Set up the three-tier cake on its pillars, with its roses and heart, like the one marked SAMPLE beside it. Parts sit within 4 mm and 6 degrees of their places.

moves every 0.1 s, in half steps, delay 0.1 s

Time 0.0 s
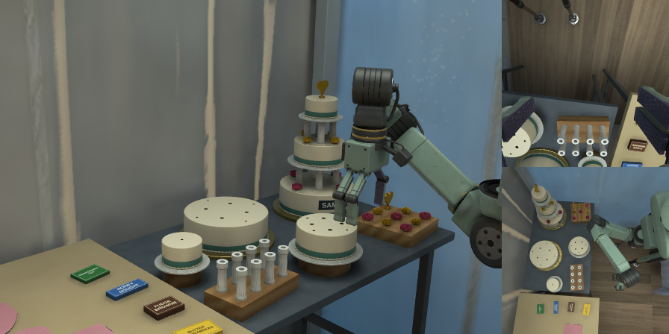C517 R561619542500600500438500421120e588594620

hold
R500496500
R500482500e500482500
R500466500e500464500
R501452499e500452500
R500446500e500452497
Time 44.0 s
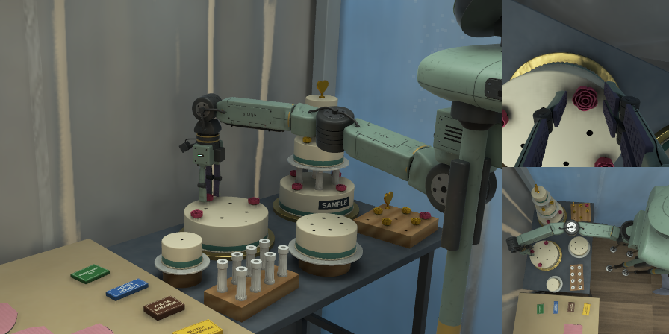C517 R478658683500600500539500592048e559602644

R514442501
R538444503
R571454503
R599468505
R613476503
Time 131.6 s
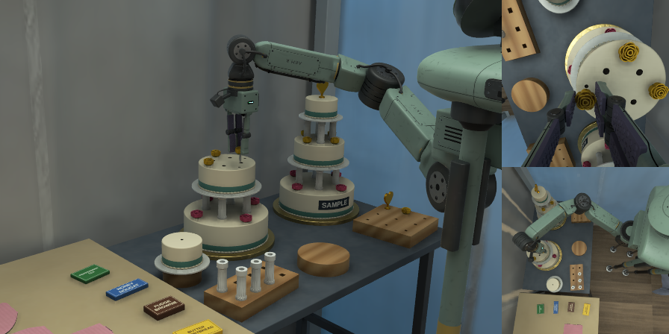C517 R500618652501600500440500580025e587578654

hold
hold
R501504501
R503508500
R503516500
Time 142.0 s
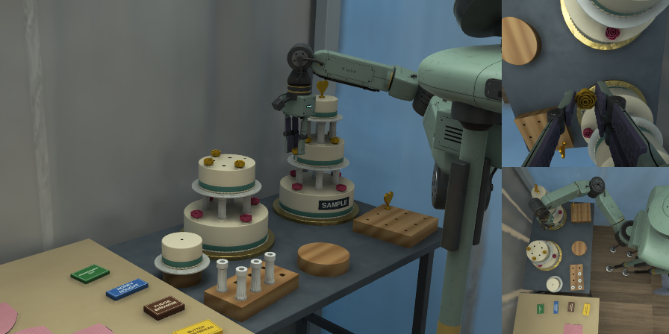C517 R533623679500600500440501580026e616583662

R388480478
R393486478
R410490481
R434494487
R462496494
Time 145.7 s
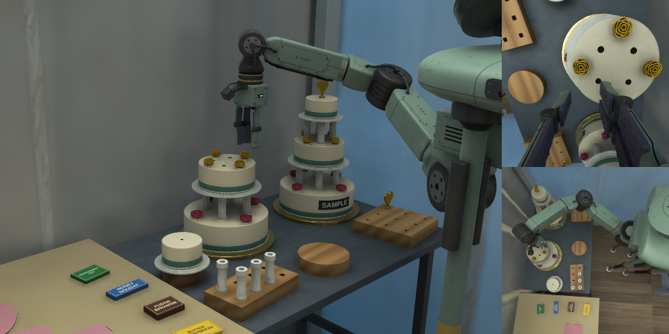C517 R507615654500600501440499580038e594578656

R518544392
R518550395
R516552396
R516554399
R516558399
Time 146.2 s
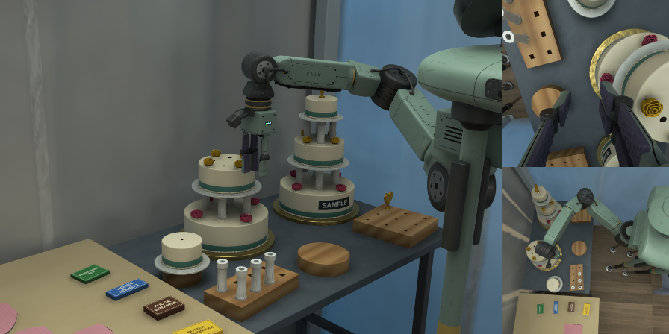C517 R512628626500600501440499580038e596579657

R516558402e474532507
R516558402e461548508
R515556403e457538501
R516556402
R516556405
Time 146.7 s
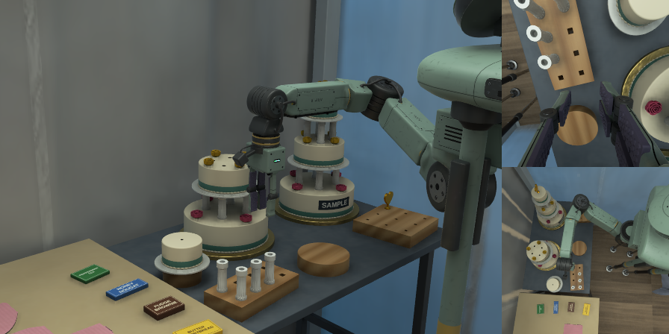C517 R516643600500600501440499580038e587586657

R514560411
R510554431
R508546458
R504530483
R500514497
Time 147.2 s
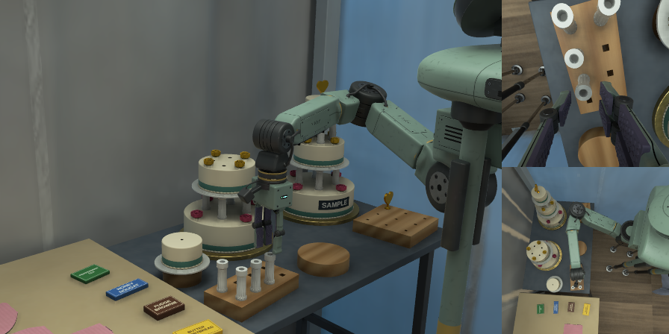C517 R519656585500600500440500580038e578589654

hold
hold
hold
R501514499
R502530496
R500534497
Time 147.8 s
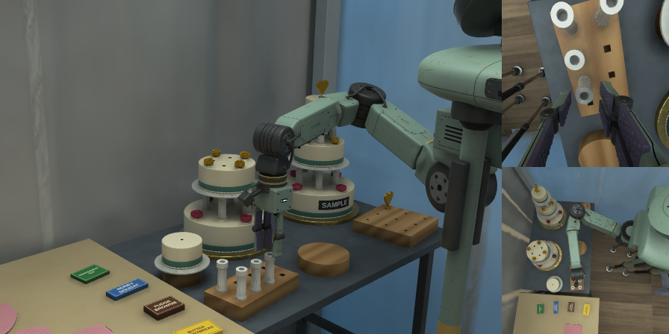C517 R519658585500600500440500580038e577591654

R500530500
R500518500
hold
hold
hold
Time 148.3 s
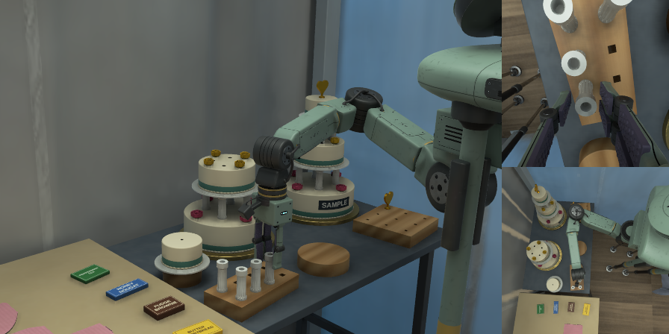C517 R519663585500600500440500580038e577592654

R501498501500500500485
hold
R500500500
hold
hold
hold
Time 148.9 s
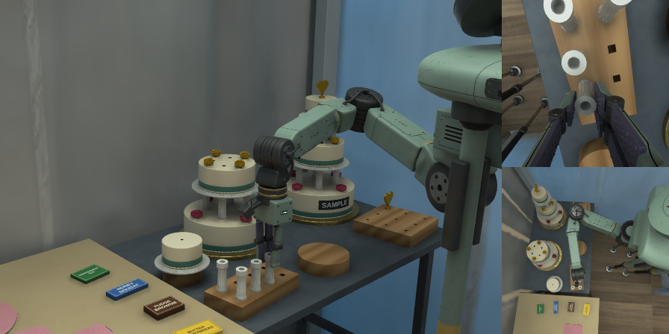C517 R519663585500600500440500580023e577592654

R500488500
R500468500
R499446501
R498426504
R496412517
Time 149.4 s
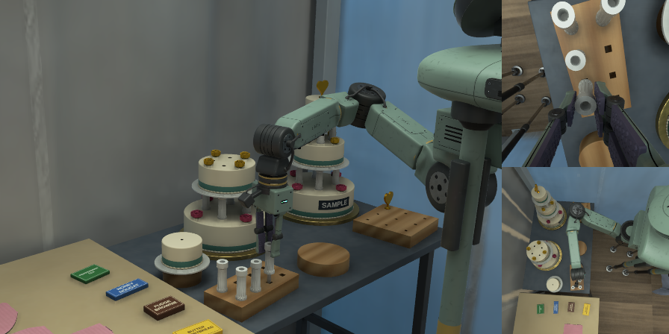C517 R519653585500600500440500580023e578588654

R491402535
R485406554
R479414573
R478424582
R476430589
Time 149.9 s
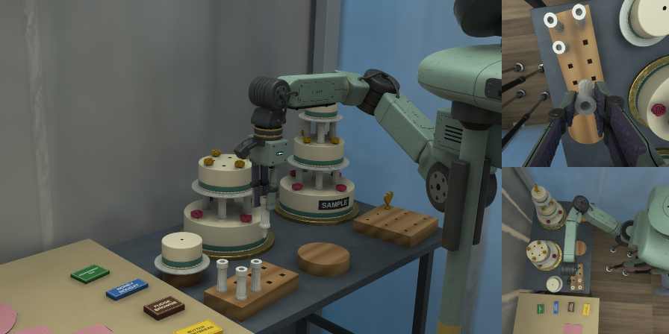C517 R515630600500600500440500580023e586580655

R474432594
R474438594
R473438595
R473440595
R473442598
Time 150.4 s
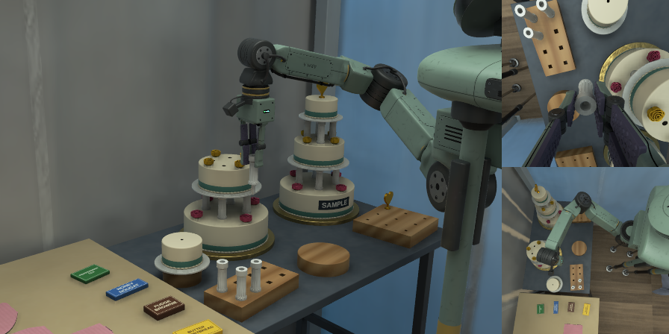C517 R508612625500600499440501580023e589577654

R473448598
R471450602
R469456603
R469464603
R468474610
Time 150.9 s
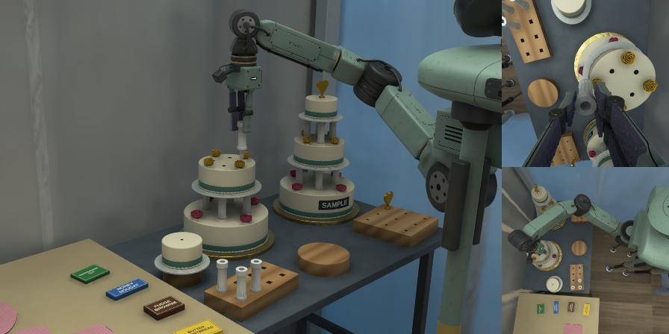C517 R500600651500600499440501580023e583575650

R469494609
R471518599
R476534578
R485540543
R494532517
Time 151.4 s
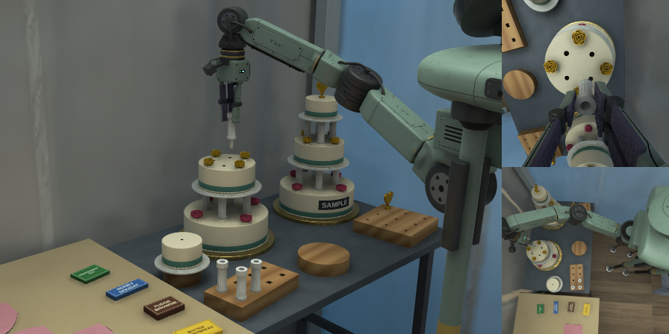C517 R494604673500600499440501580023e572578645

R497516506
R499504501
hold
hold
R500508500
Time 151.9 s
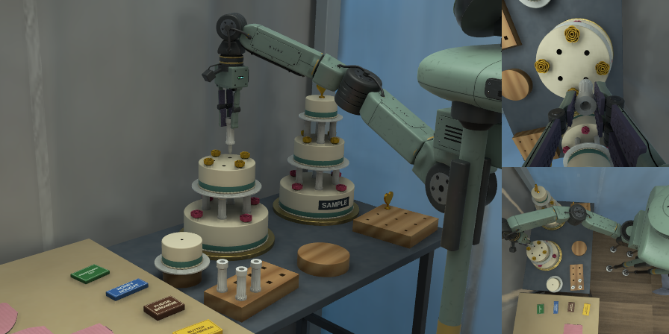C517 R493606674500600500440500580023e572579646

R501516501
R501522501
R500524500499500501500
R499528501
R499530501
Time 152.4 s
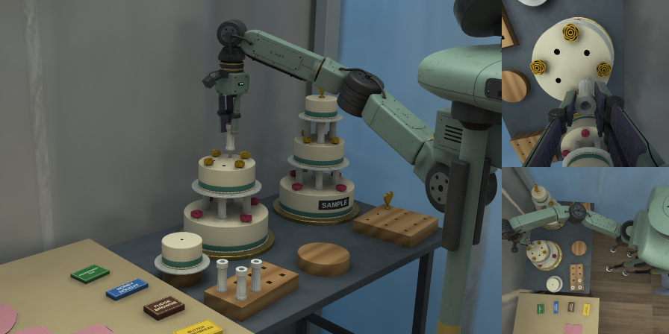C517 R493611674499600500440500580023e575582649

R500528500
R500524500
R500514500
hold
hold
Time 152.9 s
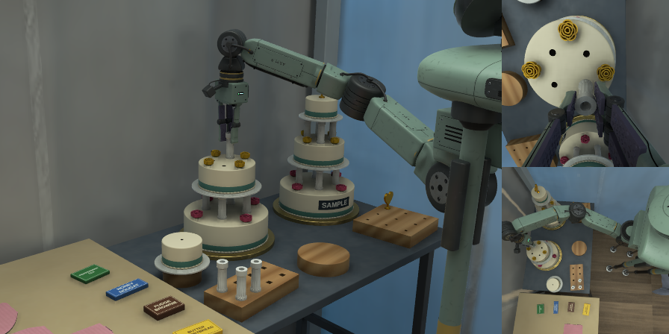C517 R493616674499600499440500580023e576584651

hold
R500500500500500500515
hold
hold
hold
hold
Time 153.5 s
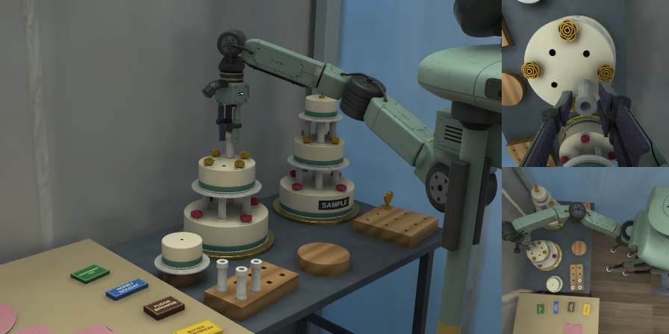C517 R493616674499600499440500580039e576584651

hold
R500488500
R500468500
R499450493
R501444483
R501454459
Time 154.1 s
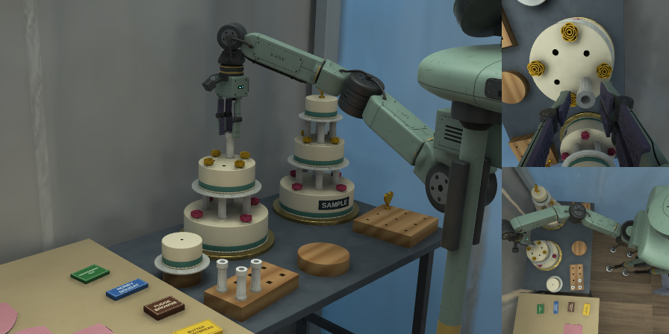C517 R493609673499600499440500580039e574580648

R497474425
R496500401
R498518388
R500534390499500499500
R498544394499500499500
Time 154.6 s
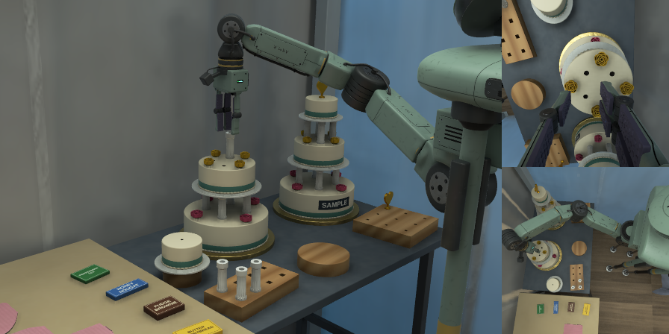C517 R493607651499600500440499580039e578578649

R498552397
R499558395
R498560397
R497560398e477526499
R498562399
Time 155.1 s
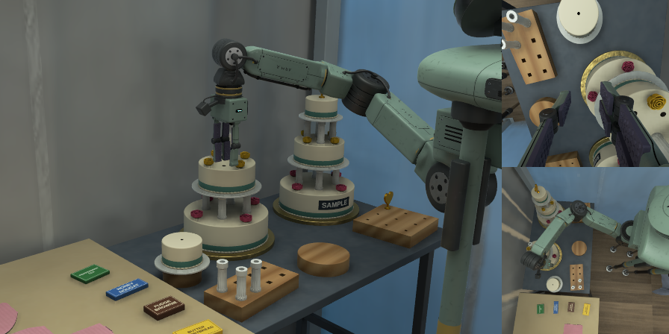C517 R493622621500600500440500580039e576583650

R498562399
R499562401
R499560401
R498560399500500500500
R498560402
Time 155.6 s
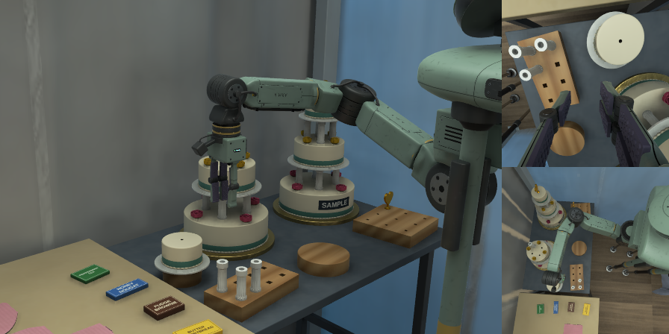C517 R493637597500600500440500580038e566588646

R498562405
R499564415
R501560432
R499550460
R499534484
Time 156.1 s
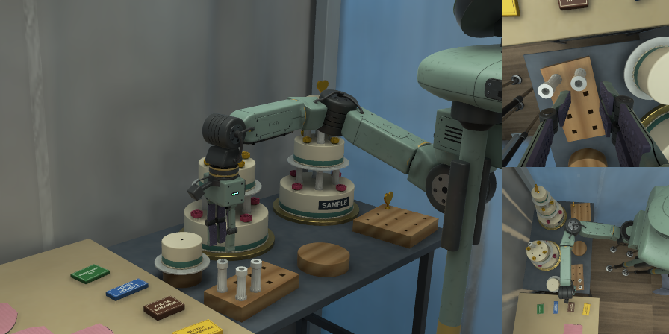C517 R493653575500600501440500580038e556593639

R502516496499500499500
R500502500
hold
hold
R500514500
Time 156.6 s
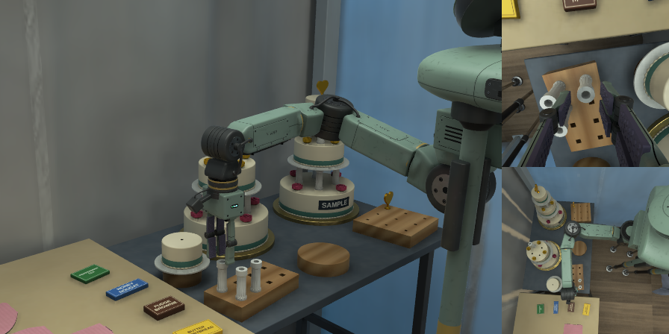C517 R493656574501600500440500580038e556594639

R497530500500500503500
R497536500
R500530500
R500518500
hold
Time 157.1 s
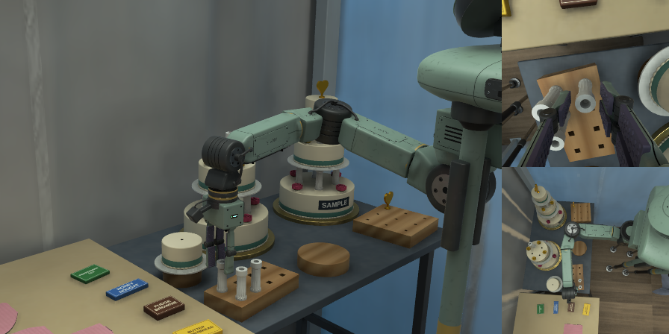C517 R493663574500600500440500580039e555598640

R500500500
hold
R500500500500500500484
hold
hold
hold
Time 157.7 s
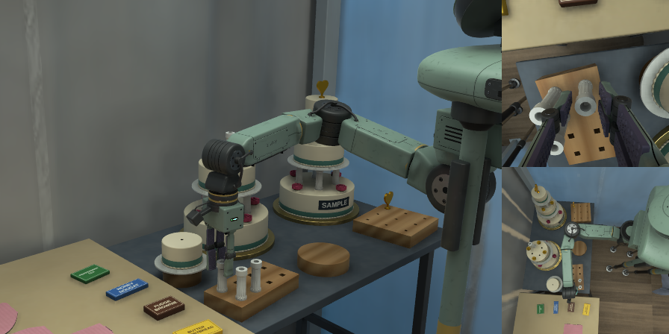C517 R493663574500600500440500580028e555598640

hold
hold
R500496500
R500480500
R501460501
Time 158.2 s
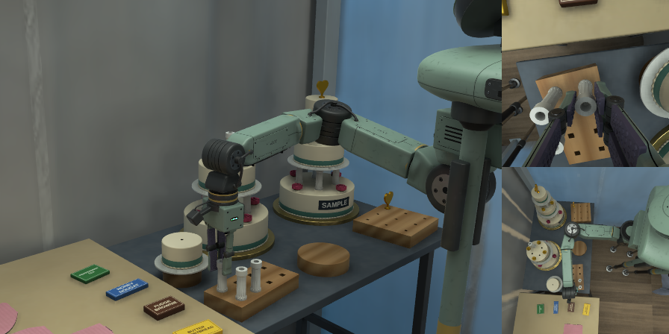C517 R493662574500600500440500580023e556597640

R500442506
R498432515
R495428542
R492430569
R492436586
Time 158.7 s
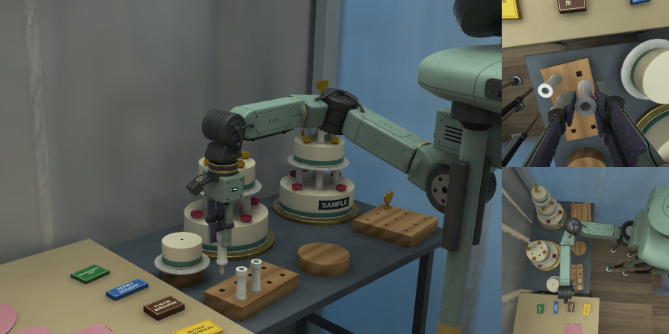C517 R492645582499600500440500580024e560589642

R491438592
R491438592
R490436593
R490436590
R491434592
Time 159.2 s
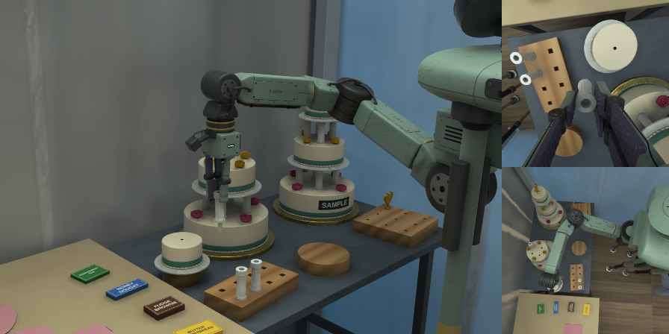C517 R489628607499600500440500580023e569584646

R491436589
R491434592
R491438592
R490438596
R490442593
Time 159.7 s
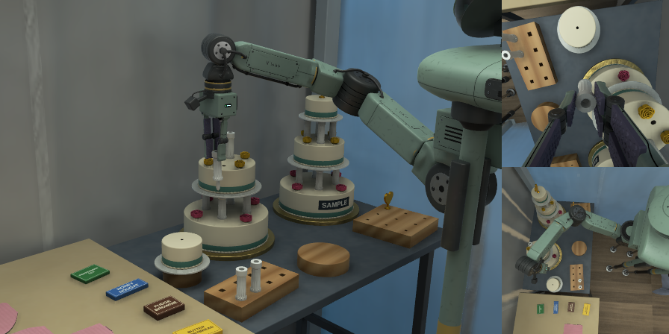C517 R486611631500600499440500580023e571579645

R490448596
R488458600
R488468603
R488488600
R490508590
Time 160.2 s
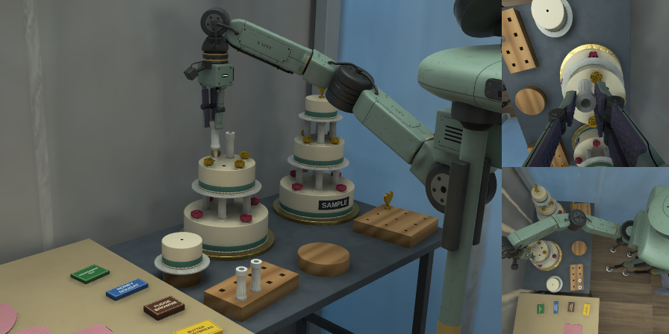C517 R483601657500600499440501580023e564576638

R491526562
R494532532
R497522511
R498508504
R497502500500500500500
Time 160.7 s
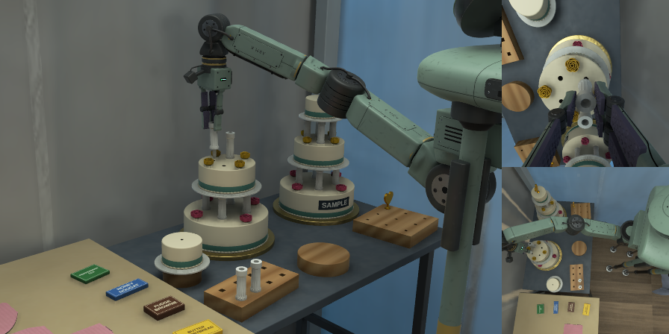C517 R482606666500600500440500580023e561579637

hold
hold
hold
hold
R503506503498500504500
R504512504497500508500
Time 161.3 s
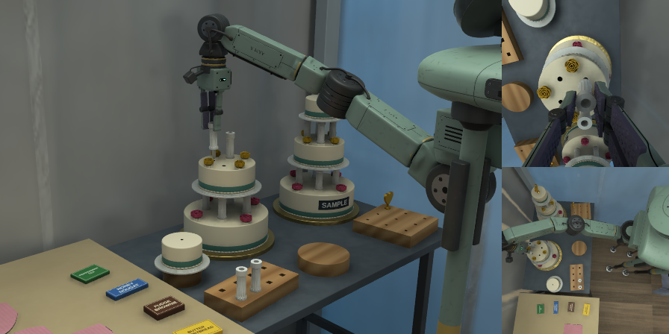C517 R482606666499600499440500580023e561579637

R507518505497500508500
R504522502
R500526500
R499530499
R500530500
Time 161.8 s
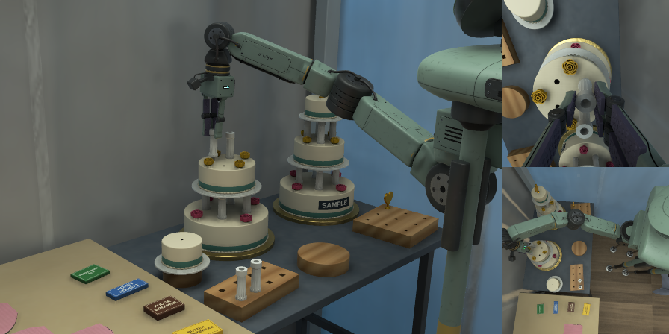C517 R483612666495600498440499580023e568582644

R500524500
R500514500
hold
hold
hold
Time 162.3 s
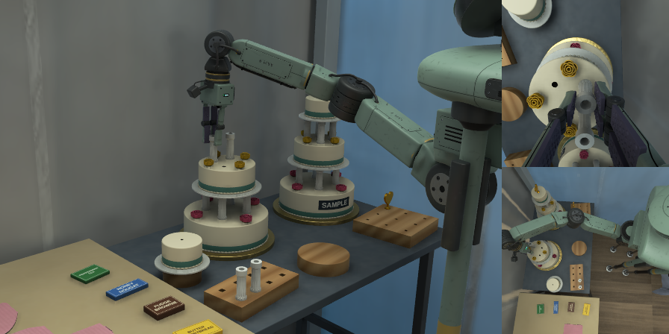C517 R483616666495600498440499580024e569584646

hold
hold
R500500500500500500515
hold
hold
R500500500
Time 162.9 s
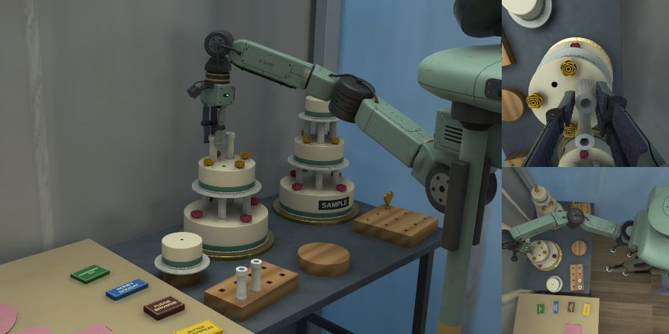C517 R483616666495600498440499580035e569584646

hold
hold
R500488500
R500468500
R502452496
R504444486
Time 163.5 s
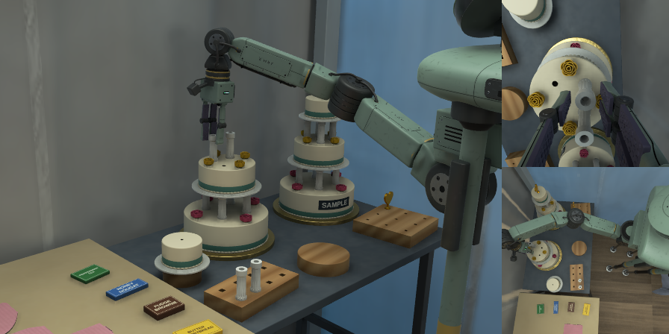C517 R483612667495600498440499580039e567581643

R510454464
R520472433501500499500
R527498411
R531518397500500497500
R531536397
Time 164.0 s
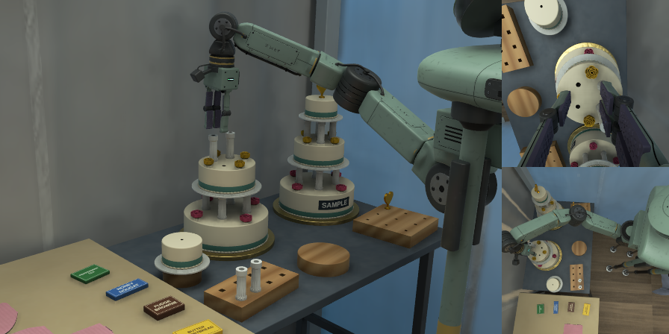C517 R488605651495600499440498580039e575577647

R530546400
R529552404499500499500
R529558401
R527560402499500496500e504522513
R527560408
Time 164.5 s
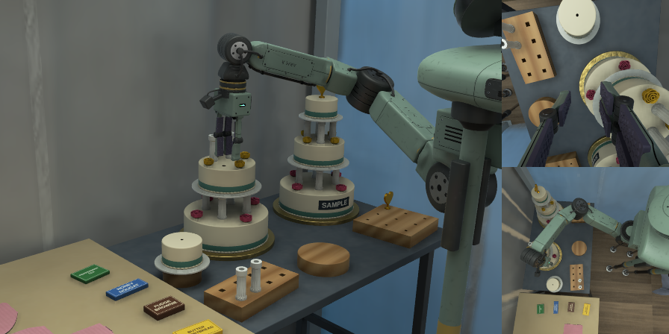C517 R496617625497600500440498580039e581581652

R526562406
R527562411499500499500
R527562411
R527564408499500499500
R527562405
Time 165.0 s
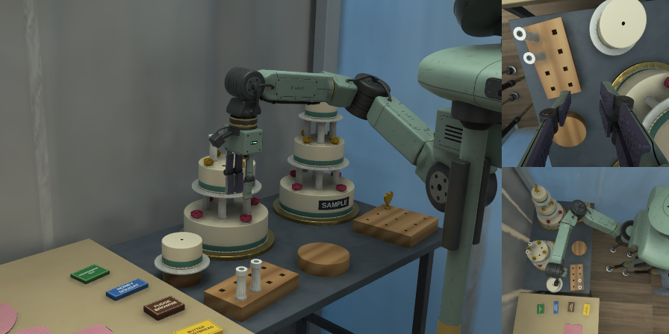C517 R503634601498600500440499580039e577585652

R527560408500500497500
R526562412
R524566419
R517560441
R512550465
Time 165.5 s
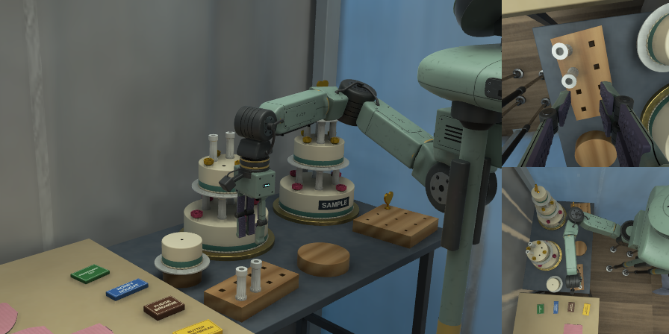C517 R510651578500600501440499580039e568588647

R504530486
R502514496
hold
hold
hold
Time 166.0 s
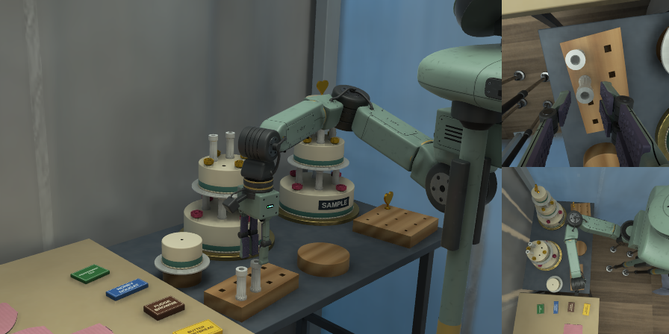C517 R511656576500600500440500580039e567590647

R500516500
R500530500
R500536500
R501530499
R501518499
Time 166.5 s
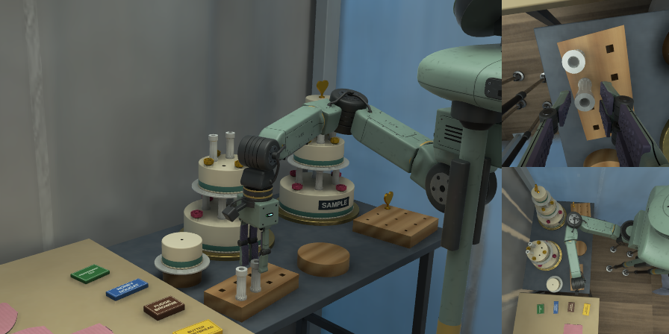C517 R511663575500600500440500580039e566593647

hold
hold
R500500500
R500500500499500499484
hold
R500500500500500500500
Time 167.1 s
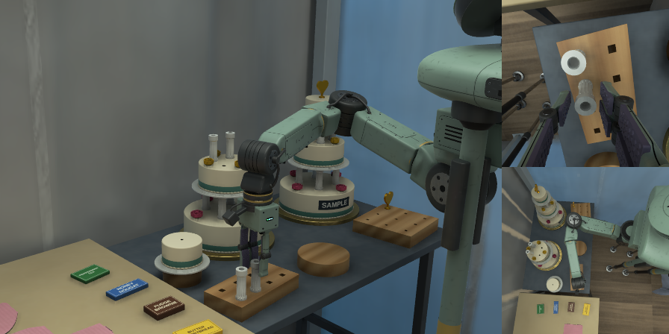C517 R511663575500600499440501580031e566593648

hold
hold
hold
R500498500
R500482500
R499460501
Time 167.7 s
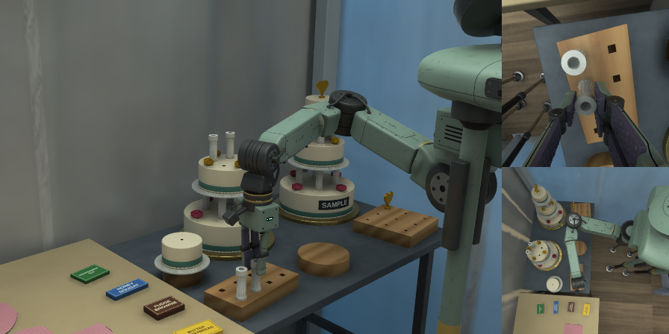C517 R512662575500600500440500580023e566593647

R498440504
R498428513
R495426537
R493426563
R492432580e544488522
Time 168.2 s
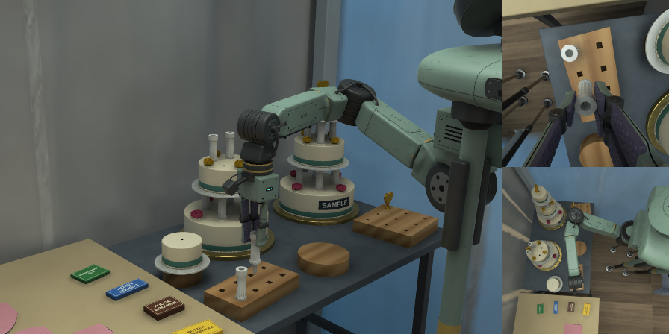C517 R510644583500600500440500580023e572585649

R490436584
R492438586
R491436589
R490438587
R489436586
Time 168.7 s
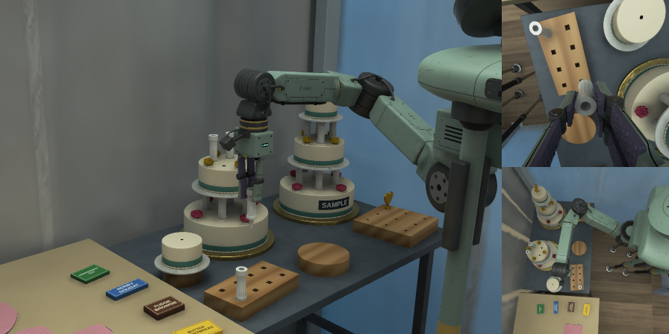C517 R508627605500600499440501580023e583582654

R489436589
R490436590
R491440589
R490440590
R488444591
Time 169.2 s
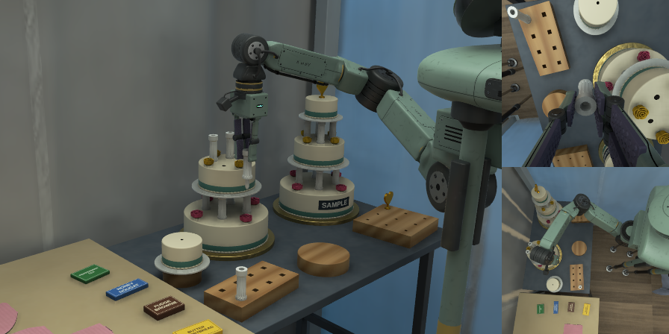C517 R505610629500600499440501580023e587578654

R488448594
R488458597
R489468599
R488490597
R491512589
